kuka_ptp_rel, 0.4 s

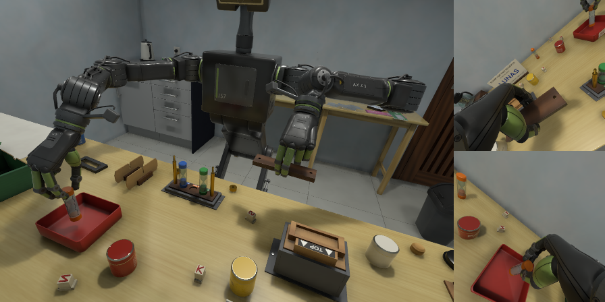R joints 89 32 -88 71 64 -63 44, 666 -191 123, -1 0 -100, 100 0 -1, 17, tips 15 28 125, 24 59 126, 7 63 125, -10 43 56, -22 41 51. L joints 100 75 -89 133 69 -75 58, 411 258 174, -2 -1 -100, -100 7 2, 38, tips 15 -19 124, 24 -72 125, 6 -72 125, -10 -43 56, -22 -42 51. Torso joints 362. Base. Camera 913 278 466, -83 -29 -48, -37 93 7

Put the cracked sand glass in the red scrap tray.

R: PTP_REL {A1 -0.99, A2 -0.04, A3 -0.13, A4 -0.05, A5 -0.76, A6 0.82, A7 0.41}
R: GRIP(1.9)
L: GRIP(23.1)
